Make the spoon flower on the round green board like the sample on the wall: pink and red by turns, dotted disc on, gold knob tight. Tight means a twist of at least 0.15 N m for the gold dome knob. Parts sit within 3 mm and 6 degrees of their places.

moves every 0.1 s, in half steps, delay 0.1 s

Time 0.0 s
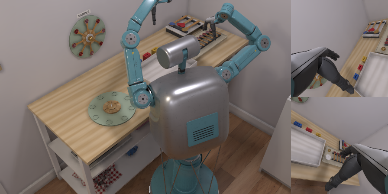C543 R591756658500600500461500592096t515488623i521606624m504606625e656753624 L501729659500600500539500408096t515512623i521394624m504394625e474720586

hold
L498502500
L494504501500502498500
L484510504500504498500
L475520506499508496500
L465528509499510494500
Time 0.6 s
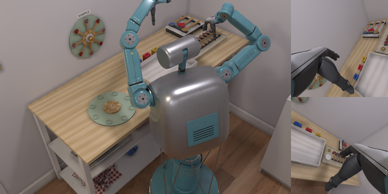C543 R591756658500600500461500592096t515488623i521606624m504606625e656753624 L499731660501600500537499407096t515512623i521394624m504394625e470721586

L454534507498512492500
L446542505500514490500e422540501
L439552503501516489500e411552498
L432558499503518489500e407558490
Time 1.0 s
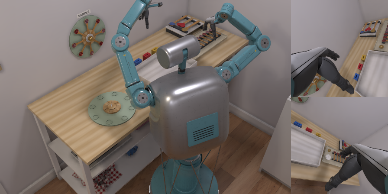C543 R591756658500600500461500592096t515488623i521606624m504606625e656753624 L489739661507600499527497404096t515512623i521394624m504394625e454729586

L428564491504518491500e403566477
L423570482506516490500e404574470
L423574472508514492500e404580456
Re499502502 L422578462511512493500e409586442
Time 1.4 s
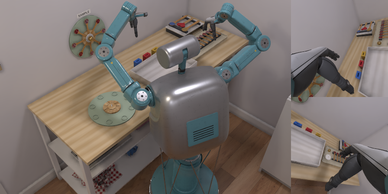C543 R591756658500600500461500592096t515488623i521606624m504606625e656753624 L474753659514599502515499401096t515512623i521394624m504394625e433745579

L426578451511512495500e416588428
L429578439510510498500e428584419
L433580430506504500500e440576408
L437584423503500503500e452568401
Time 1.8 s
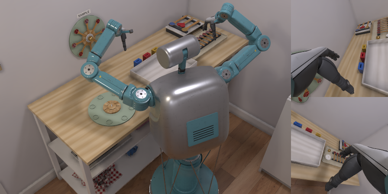C543 R591756658500600500461500592096t515488623i521606624m504606625e656753624 L458770648517598509507508401096t515512623i521394624m504394625e417763562

L444580415499496504500e464558396
L451574411495494505500e476544397
L459570411494494508500e487532400
L468562415492494510500e495522406
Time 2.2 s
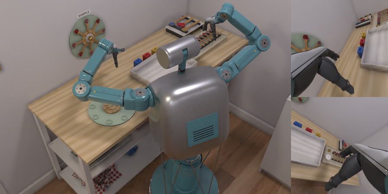C543 R590756658500600500461500592096t515488623i521606624m504606625e656753624 L446787630513599509510508401096t515512623i521394624m504394625e411773540

L478554419490496511500e501510415
L484546428490496511500e504506427
L491536438492498510500
L494530450492498508500
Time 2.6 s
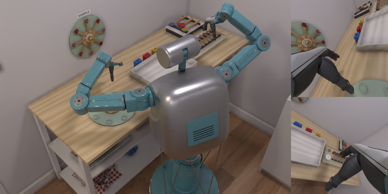C543 R591756658500600500461500592096t515488623i521606624m504606625e656753624 L441797614506600505513504401096t515512623i521394624m504394625e411774526

L498520459493500506500
L499514471495500505500
L499508486
L499504496
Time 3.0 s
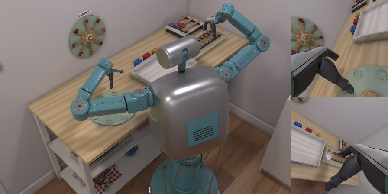C543 R591756658500600500461500592096t515488623i521606624m504606625e656753625 L440802605500600500513500401096t515512623i521394624m504394625e413773517

hold
hold
hold
R500496500 L500496500
R501484498e494496510 L502484500e502490500
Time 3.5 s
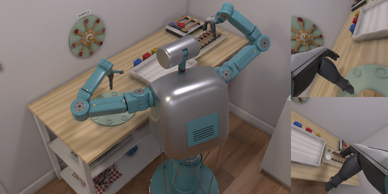C543 R591756658500600500461500592096t515488623i521606624m504606625e656753625 L440802605500600500514500401096t515512623i521394624m504394625e413773517

R501466496e487490522 L501466498e503482503
R501454496502500500500e480484526 L501452498502500501500e503482505
R501456498e479482524 L500456498e502486508
R500464500500500500500e480482519 L498462500500500500500e502486510
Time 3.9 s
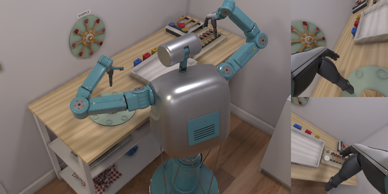C543 R591747657500600501461499592096t515488623i521606624m504606625e652750629 L441793604499600501514501401096t515512623i521394624m504394625e413770518

R499468502e482484517 L499468502e502486510
R499478504e486486512 L499480502e504488509
R497494505498500499500e495492503 L499494502498500499500e503498505
Re500500502
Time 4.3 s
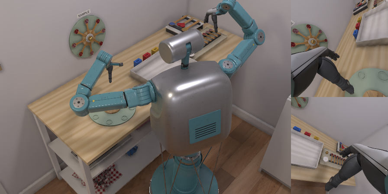C543 R591742658500600500461500592096t515488623i521606624m504606625e650747632 L440788605500600500514500401096t515512623i521394624m504394625e414768519

hold
L500500502
R500498500
B500498500
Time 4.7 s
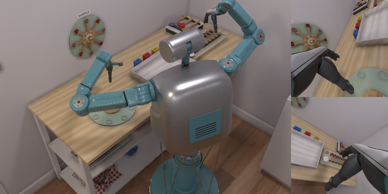C543 R591743658500600500461500592096t515488623i521606624m504606625e649747632 L440789605500600500514500401096t515512623i521394624m504394625e414768520

B502491502
B506480505
B509467508
B512456510
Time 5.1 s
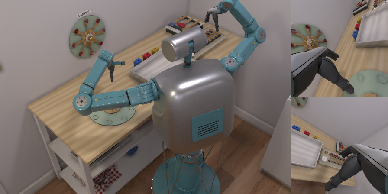C543 R595742664500600500460500592096t515488623i521606624m504606625e655747639 L446789608501600500515500401096t515512623i521394624m504394625e421768523

B514449512
B515444513
L500500500 B516440514
B516440514
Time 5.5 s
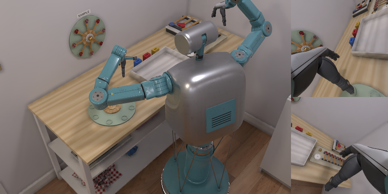C543 R610743681500600500456500590096t515488623i521606624m504606625e670747658 L463789620500600500519500402096t515512623i521394624m504394625e441768533

B516442514
B515446513
B513453511
B510463509
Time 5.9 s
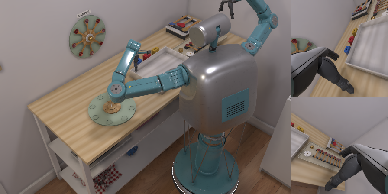C543 R624743699500600500453500588096t515488623i521606624m504606625e685747678 L479789632500600500523500403096t515512623i521394624m504394625e461768544

B507473506
B504485504
hold
hold
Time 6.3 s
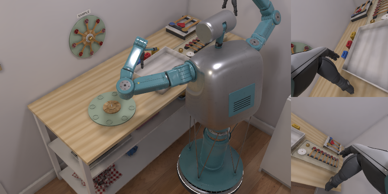C543 R628743705500600500452500587096t515488623i521606624m504606625e689747685 L484789636500600500524500403096t515512623i521394624m504394625e467768548

hold
hold
hold
hold
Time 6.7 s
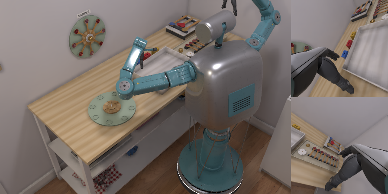C543 R628743704500600500452500588096t515488623i521606624m504606625e689747685 L484789635500600500524500403096t515512623i521394624m504394625e467768548

hold
Re508494492
Re518482481
Re521480478
Re521478476
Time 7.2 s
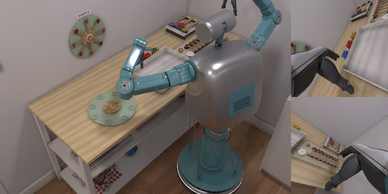C543 R627743704500600500452500587096t515488623i521606624m504606625e691745683 L484789635500600500524500403096t515512623i521394624m504394625e467767548

Re519482479
Re517482479
Re516486482
Re512484483
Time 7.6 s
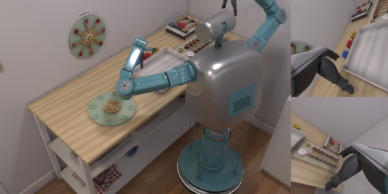C543 R628743704500600500452500588096t515488623i521606624m504606625e695741677 L484789635500600500524500403096t515512623i521394624m504394625e467768548

Re514482480
Re512482481
Re512484481
Re510486483
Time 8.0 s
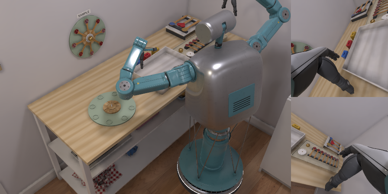C543 R628743704500600500452500587096t515488623i521606624m504606625e697738674 L484789635500600500524500403096t515512623i521394624m504394625e467768548

hold
hold
hold
hold
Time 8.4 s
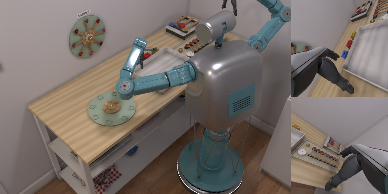C543 R628743704500600500452500587096t515488623i521606624m504606625e698736672 L484789635500600500524500403096t515512623i521394624m504394625e467768548

hold
hold
hold
Ri501500500m501500500
Ri502500500m502500500
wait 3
Ri501500500
hold
R498504500t500503501i500493501m500496500
R491514504t500509501i500488501m500491500
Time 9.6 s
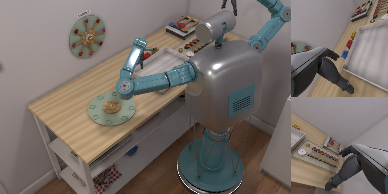C543 R628743704500600500452500587096t515488623i524605624m506606625e698736672 L484789635500600500524500403096t515512623i521394624m504394625e467768548

R479528507500496500500t500511501i500486501m500488500e495512512
R462548514500480500500t500512500i500488500m500488500e489524521
R447568519500460500500t500511500i500489500m501488500
R436586522500438500500t500512500i500489500m501488500
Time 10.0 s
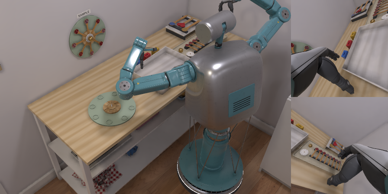C543 R620753707501600500439501579072t515502624i524587626m506591625e697740676 L484789635500600500524500403096t515512623i521394624m504394625e467768548

R430594524500422502500t500514500i500489500m500488500
R428600526500416502500t500512500i500488500m500488500
R426600527500416502500t500511500i500490500m500488500
R426600527500416500500t500510500i500494500m500493500e443514545
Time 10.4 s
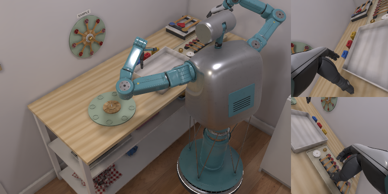C543 R605773712501600500405501532043t515517624i524573626m507576625e692746682 L484789635500600500524500403096t515512623i521394624m504394625e467768548

R426602527500416500500t500502500i500497500m500495500e428514551
R426602527500416502500t500503500m500497500
R428602526500416502500t500501500i500498500m500498500
R430600526500416502500t501509499i500495499m500496499
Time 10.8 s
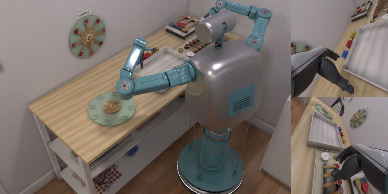C543 R589795718501600499404500471034t515522625i524570626m507571625e673752694 L484789635500600500524500403096t515512623i521394624m504394625e467768548

R434598523502420501500t500502500i501500500m500499500
R445584518502436501500i500501500
R460564514502456501500
R480542509502480500500
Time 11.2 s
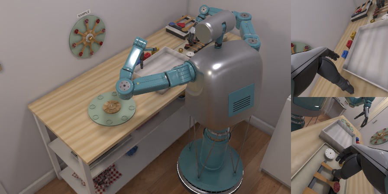C543 R577813722500600499428499430030t515524624i524569625m507569625e648762700 L484789635500600500524500403096t515512623i521394624m504394625e467768548

R491526504502494500500e480504501
hold
hold
hold
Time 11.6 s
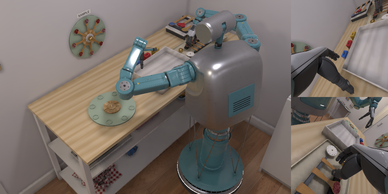C543 R576816722500600500430500428030t515524624i524569625m507570625e645762700 L484789635500600500524500403096t515512623i521394624m504394625e467768548

hold
R500516500t500504500i500496500m500496500
R502530500t500505500i500495500m500495500
R502532500t500505500i500495500m500495500
R500524500t500505500i500495500m500495500
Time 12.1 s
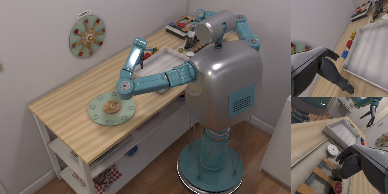C543 R576820722500600500430500428023t515527624i524566625m507566625e645765700 L484789635500600500524500403096t515512623i521394624m504394625e467768548

R500514498t500504500i500495500m500495500
Rt500504500i500495500m500495500
Rt500505500i500494500m500495500
Rt500505500i500494500m500495500
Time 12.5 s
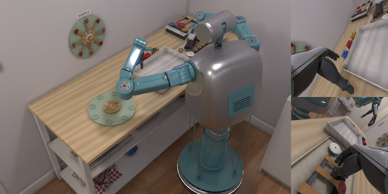C543 R576823722500600500430500428013t516532625i524560626m507560625e645766699 L484789635500600500524500403096t515512623i521394624m504394625e467768548

Rt500505500i500494500m500495500
Rt499500500i500499500m500494500
Rt500505498i499497499m500498499
Rt501511496i499495497m499497497
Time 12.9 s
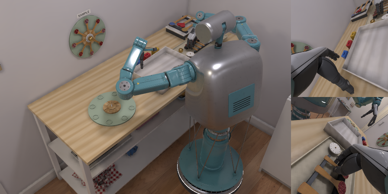C543 R576823722500600500430500428008t515533625i524556626m507556626e645766700 L484789635500600500524500403096t515512623i521394624m504394625e467768548

Rt502516494i499493497m499496496
R500492500t501515495
R500476502500506500500t501513496m500494498
R507438502500528500500
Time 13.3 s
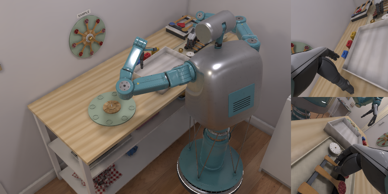C543 R576821722500600500430500429006t515536624i524556625m506557625e646765700 L484789635500600500524500403096t515512623i521394624m504394625e467768548

R515406502500548500500e569448495
R532408504500554500500e582448490
R543434506498546500500e579464484
R530468505498526500500
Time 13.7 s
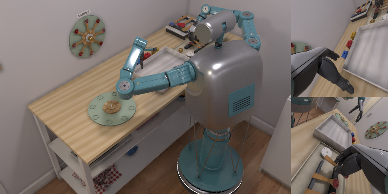C543 R581804723500600501411501455006t515536624i524556625m507556625e662755698 L484789635500600500524500403096t515512623i521394624m504394625e467768548

hold
R500500500500502500500
hold
hold
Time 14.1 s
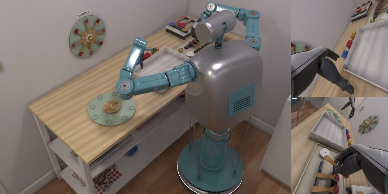C543 R583802723500600500407500462006t515536624i524556625m507556625e664754697 L484789635500600500524500403096t515512623i521394624m504394625e467768548

B500501500
B499505505
B498514514
B496524525
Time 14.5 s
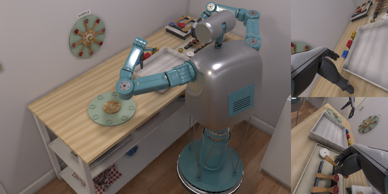C543 R581802722500600500408500461006t515536624i524556625m507556625e659755697 L482789633500600500525500403096t515512623i521394624m504394625e465768544

B495533535
B493541544
Rt503513496m499494497 B491548551
B490554557
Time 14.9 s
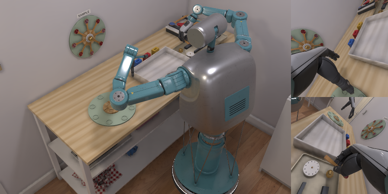C543 R551802708500600500413500451006t515536624i524556625m507556625e629755691 L464789608500600500536500407096t515512623i521394624m504394625e457768514

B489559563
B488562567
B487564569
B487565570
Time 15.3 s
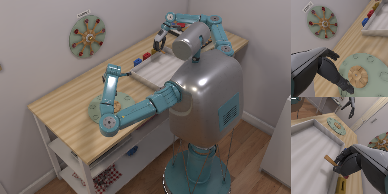C543 R511802682500600500423500436006t516535624i524556625m506556625e595755680 L441789568500600500552500414096t515512623i521394624m504394625e451768479

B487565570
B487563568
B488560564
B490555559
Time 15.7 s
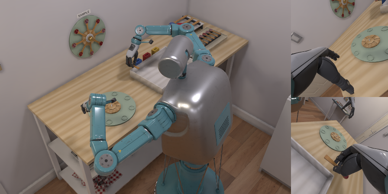C543 R463802633500600500440500420005t516536624i524556625m506556625e541754649 L423789506500600500571500429096t515512623i521394624m504394625e455768417

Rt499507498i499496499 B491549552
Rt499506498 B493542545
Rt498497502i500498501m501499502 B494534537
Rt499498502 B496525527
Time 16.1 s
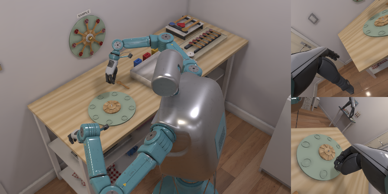C543 R439802596500600500453500412000t516544622i524553625m506551623e516754626 L419789465500600500581500441096t515512623i521394624m504394625e464768384

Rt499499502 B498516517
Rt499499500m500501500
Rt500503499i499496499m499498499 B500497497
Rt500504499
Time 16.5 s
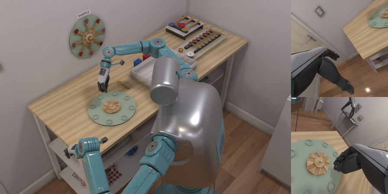C543 R434802586500600500457500410000t516541624i524552626m507551625e512754621 L420789453500600500583500444096t515512623i521394624m504394625e466768379

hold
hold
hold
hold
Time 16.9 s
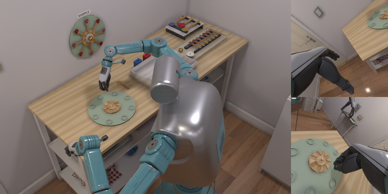C543 R435802588500600500456500410000t516541624i524551626m506550625e512755622 L420789455500600500583500444096t515512623i521394624m504394625e465768379

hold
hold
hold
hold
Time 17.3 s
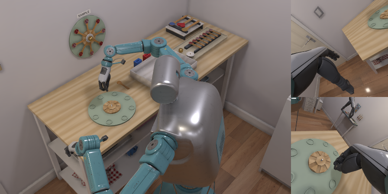C543 R435802588500600500457500410000t516542624i524551626m506550625e512755622 L420789455500600500583500444096t515512623i521394624m504394625e466768379

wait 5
Rt500503499i500499500
Rt499495501i501509502m500495496
Rt499478503i501526504m499488481
Rt498466503i497543501m499489463
Rt498460500i492546497m500497458
Rt501470497m501505470
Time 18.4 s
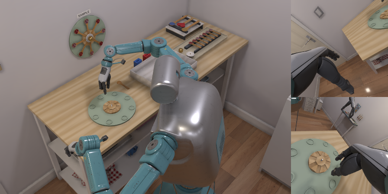C543 R435802588500600500457500410038t514511628i522590628m505538589e512755622 L420789456500600500583500444096t515512623i521394624m504394625e466768379

Rt501477495i494516495
Ri497506498m501503495
hold
hold
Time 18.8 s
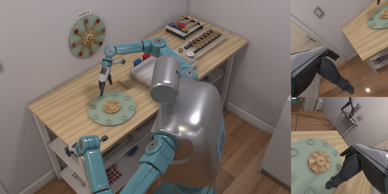C543 R435802588500600500457500410070t515489623i515605624m506544574e512755622 L420789456500600500583500444096t515512623i521394624m504394625e466768379

hold
hold
R509504510501500504500t500508502i500498501
R518508524503500505500t500514502i500492502
R534514545505506511500t501515500i500489502
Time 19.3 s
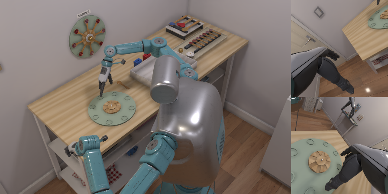C543 R436802589498600501456500410068t515491624i515605624m506544574e515755623 L420789455500600500583500444096t515512623i521394624m504394625e466768379

R549520564508512516500t500512495i500488500
R563528579511520520500t500510490i500494499
R569534588514526521500t501511484
R570544592516530521500t501510486i500495490
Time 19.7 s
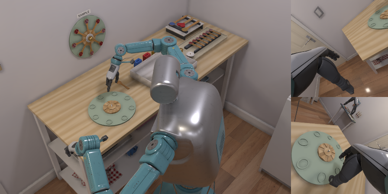C543 R445806601488599507449500414045t515507620i515590626m506544574e530758629 L420789456500600500583500444096t515512623i521394624m504394625e466768379

R567550586516530521500t501512491i500490483
R554552569515524517500t501511496i501490483
R537548550512516514500t500506499i501491490
R521538528508508508500i501490497
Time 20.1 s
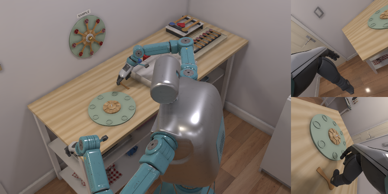C543 R459817621476594523431500427023t517523606i516578609m506544574e557762630 L420789456500600500583500444096t515512623i521394624m504394625e466768379

R509526512505502505500t500499500i500501500
R503514503t500502499i500501499m500500499
Rt501500500i500496500m500499500
Rt500502500i500495500m500499500
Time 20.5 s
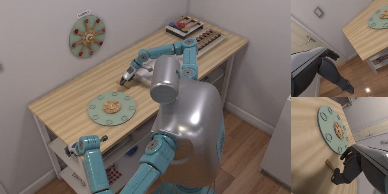C543 R461822624473593526430500429021t517524606i516575608m506544574e559762630 L420789455500600500583500444096t515512623i521394624m504394625e466768379

Rt500502500i500495500
Rt499500500i500499499
Rt500502499i501497498m500501498
Rt500501500i500498500m500501500
Rt501500500i500498500
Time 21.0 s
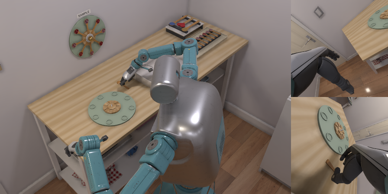C543 R461822624473593526430500429015t517526606i517568607m506544573e559762630 L420789456500600500583500444096t515512623i521394624m504394625e466768379

R500512498t500499501i500501501
R498528499500498500500t500502500i500498500m500499500
R498538499t500500501i500500501m500500501
R500536498500498500500
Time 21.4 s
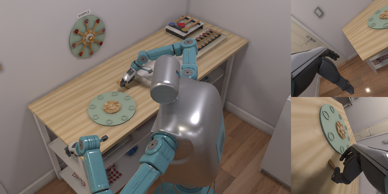C543 R461826623473593526430500428014t517526606i517567607m506543574e558763630 L420789456500600500583500444096t515512623i521394624m504394625e466768379

R502530500
R500520500
R500512500
R500506500
